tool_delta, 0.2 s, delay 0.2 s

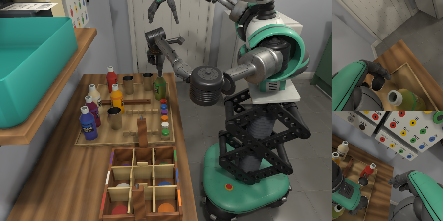R -10 270 1047, 0 100 0, -99 0 17, 96, tips 15 -12 123, 21 106 124, 4 106 125, -13 107 122, -28 104 102. L -32 481 991, 0 100 0, 5 0 -100, 66, tips 15 -6 124, 24 -87 125, 7 -88 125, -10 -40 66, -22 -40 59. Base. Camera 641, 0 58 81, 100 0 0

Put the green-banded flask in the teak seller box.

R500500500 L500501512499500499492t501491500i499504500m500503500r500500500l501500499 B500500500
